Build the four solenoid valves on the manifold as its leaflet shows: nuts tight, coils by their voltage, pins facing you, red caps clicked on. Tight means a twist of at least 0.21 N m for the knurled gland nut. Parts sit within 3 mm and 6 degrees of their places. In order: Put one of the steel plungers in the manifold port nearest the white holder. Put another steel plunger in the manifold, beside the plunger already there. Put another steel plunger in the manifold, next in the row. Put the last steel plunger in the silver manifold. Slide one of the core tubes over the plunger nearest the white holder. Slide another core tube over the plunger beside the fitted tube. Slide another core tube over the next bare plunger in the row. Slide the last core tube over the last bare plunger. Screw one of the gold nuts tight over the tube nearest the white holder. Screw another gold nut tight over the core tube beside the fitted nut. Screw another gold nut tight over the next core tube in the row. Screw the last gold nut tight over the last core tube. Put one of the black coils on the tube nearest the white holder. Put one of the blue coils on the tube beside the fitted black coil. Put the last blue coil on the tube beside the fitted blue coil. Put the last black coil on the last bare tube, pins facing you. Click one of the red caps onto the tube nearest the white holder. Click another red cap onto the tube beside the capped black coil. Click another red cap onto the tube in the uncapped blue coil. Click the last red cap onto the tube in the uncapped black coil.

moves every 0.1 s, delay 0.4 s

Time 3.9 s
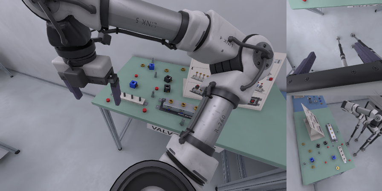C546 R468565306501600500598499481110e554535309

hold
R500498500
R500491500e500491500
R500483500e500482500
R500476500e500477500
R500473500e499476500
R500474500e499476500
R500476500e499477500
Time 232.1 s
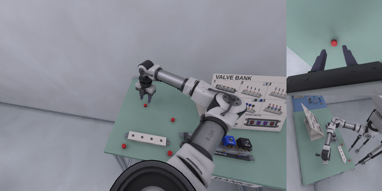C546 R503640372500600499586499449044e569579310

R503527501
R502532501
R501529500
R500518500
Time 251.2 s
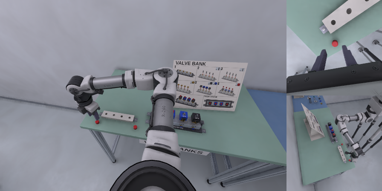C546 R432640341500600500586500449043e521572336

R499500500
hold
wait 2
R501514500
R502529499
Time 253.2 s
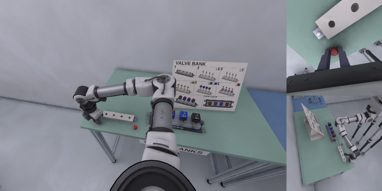C546 R432654341500600500586500449021e521580336

R521466498
R539462496
R554467494
R562473495
R565477496
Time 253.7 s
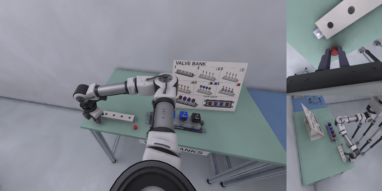C546 R435649341500600500586500449021e523578336

R566479497
R566480497e558493456
R566481497e553496452
R567482497
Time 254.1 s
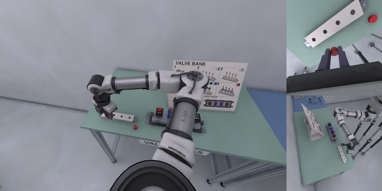C546 R457636339499600501586501449021e544569328

R567482497
R567483497
R568485498
R568488499
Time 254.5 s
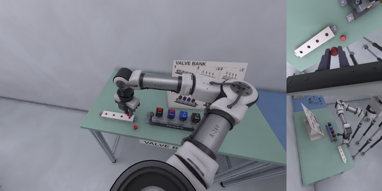C546 R485627337500600500586501449021e568566310

R568492501
R568497503
R568505506
R564513509
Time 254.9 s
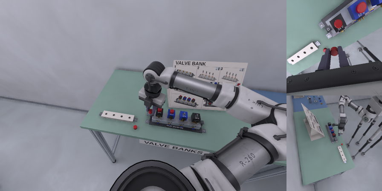C546 R513620336500600500586500449021e585565285

R553517509
R539517507
R521511504
R507504502
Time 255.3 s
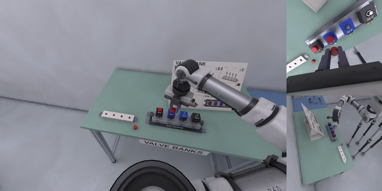C546 R542620338500600500586500449021e592568265

hold
hold
R499509500
R499516500
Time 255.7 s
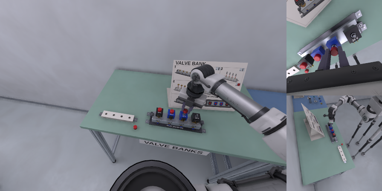C546 R556626341500600500586500449021e593572259

R499517501
R499513501
R500510500
R500512501
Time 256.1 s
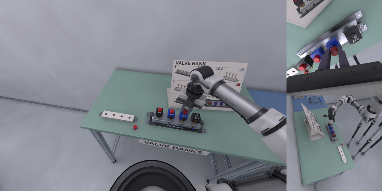C546 R555628341500600500586500449021e593572259

hold
R500511501
hold
hold
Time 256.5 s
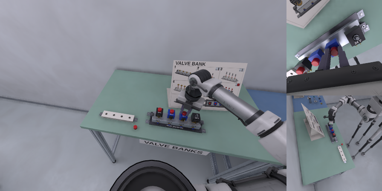C546 R556631341500600500586500449021e594575260

R500504500
R499499500
R499497500
hold
hold
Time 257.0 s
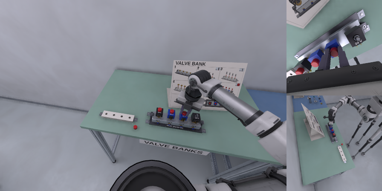C546 R556632341500600500586500449021e594575260

R500497500500500501515
hold
hold
hold
hold
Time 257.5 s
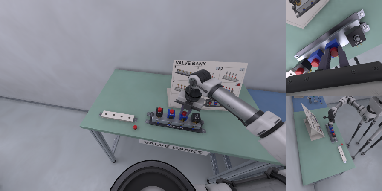C546 R555632341500600500586500449021e593574259

R500500500
hold
hold
hold
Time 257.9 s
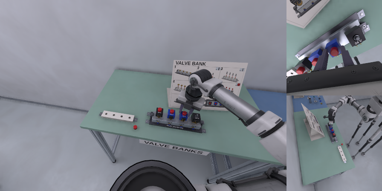C546 R555631341500600500586500449036e593574259

R497486499500500500508
R490473498
R472475494500498499500
R454486490500496500500
R445496488500495500500
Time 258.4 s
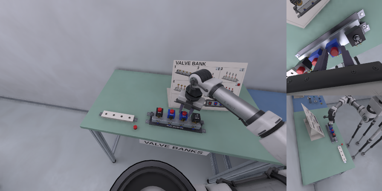C546 R555631341500600500586500449036e593574259

R443503489500495500500
R442510491500495500500
R443515493500496501500
R444520495499496501500e486509544
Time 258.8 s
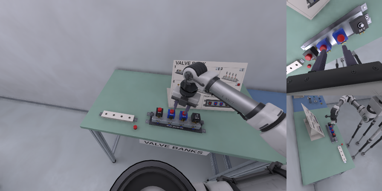C546 R544622338500600500587500452044e592569262

R445523497499496500500e483512548
R446525498500496500500e476511550
R448525498501496501500
R457521499500497501500
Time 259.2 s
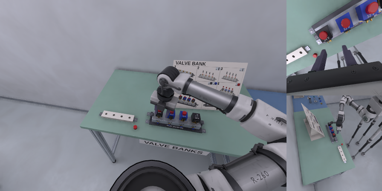C546 R520626334500600500591500458044e589568276

R469516500500498500500
R483509500
hold
hold
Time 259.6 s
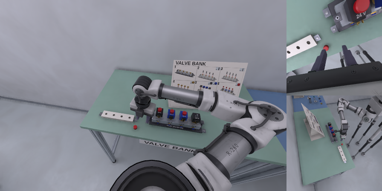C546 R497636333500600500593500463044e580573296

hold
R500515499
R500529498
R501533498
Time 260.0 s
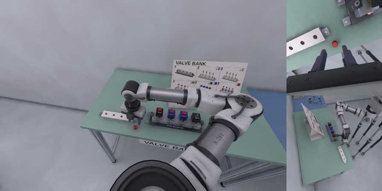C546 R489640333501600500594499465044e574574304

R501529499
R500517499
R500506499
hold
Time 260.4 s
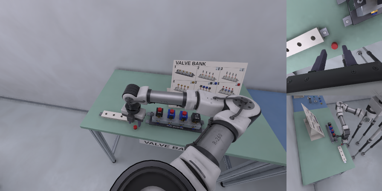C546 R489646332500600500594500465044e574577305

R500500500500500500466
hold
hold
hold
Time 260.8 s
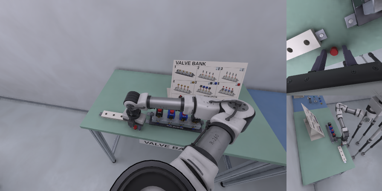C546 R489654332500600500594500465044e574581305

hold
hold
hold
hold
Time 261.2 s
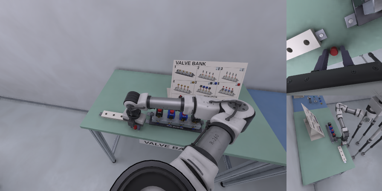C546 R489654332500600500594500465027e574581305

R507483499
R517467498
R532460496e524480466
R544462495e528482454
R552465493e530484444
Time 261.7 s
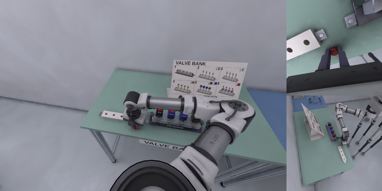C546 R489653332500600500594500465021e574581305

R555468493
R557472494
R558475496
R559478499500500500500
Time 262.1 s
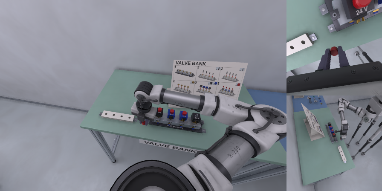C546 R504637330500600500594500465021e583573292

R560482502
R561488506
R562494510
R560502514
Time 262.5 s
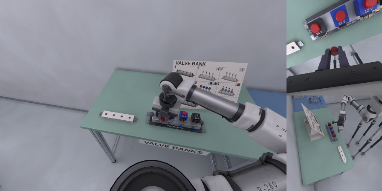C546 R528626328500600500594500465021e591569267

R557509516
R546513516
R534513513
R518508508
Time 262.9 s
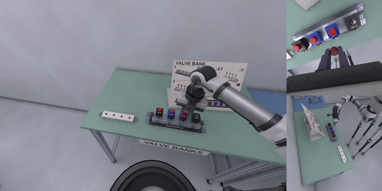C546 R554621331499600500594501465021e594569251

hold
R499501501500500500500
R499501500
hold
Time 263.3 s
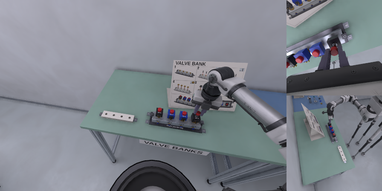C546 R571626337500600500594500465021e594572250

R499502500
R498504501
R498509501
R499513500
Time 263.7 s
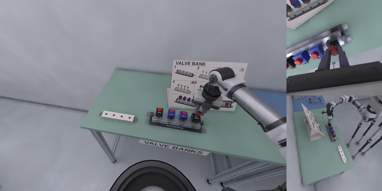C546 R572626338500600500594500465021e594572250

R499514500
R499513500
R500510500
R499512500
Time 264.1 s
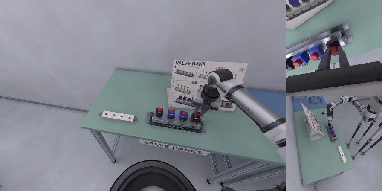C546 R571629338500600500594500465021e594573250

R499513500
hold
hold
hold
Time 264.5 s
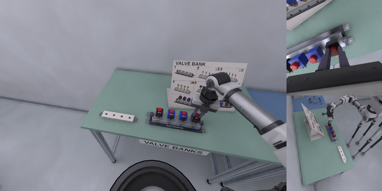C546 R572632338500600501594500465021e594575251

R499504501
R499499500
R499498500
hold
hold
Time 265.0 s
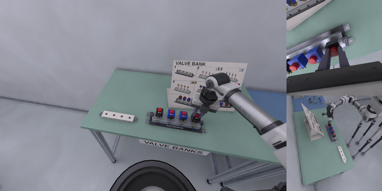C546 R572632338500600501594500465021e594576251

hold
R499498500500500500515
hold
hold
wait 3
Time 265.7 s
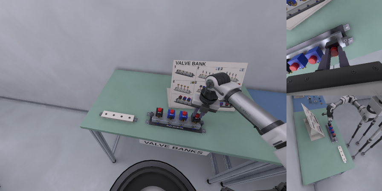C546 R571632338500600500594500465021e594575250

hold
hold
R498481500500500500524
R494462498
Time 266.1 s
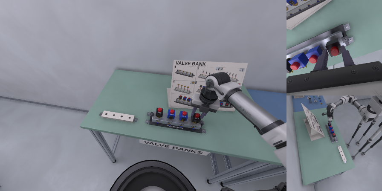C546 R571632338500600500594500465036e594575250

R483449494
R473446490
R471453490
R476465491
R486481495
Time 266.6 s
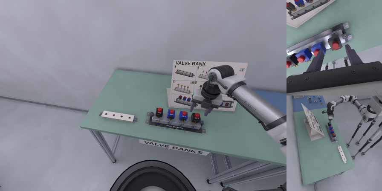C546 R569621337500600500594500465060e594571250

R495493498
R499500500
hold
hold
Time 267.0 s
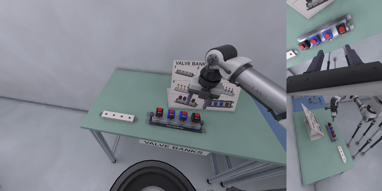C546 R558603333501600500594500465060e592560250

hold
hold
hold
hold
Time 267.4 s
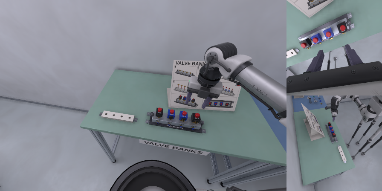C546 R558603333500600500594500465060e592559251

hold
hold
hold
hold
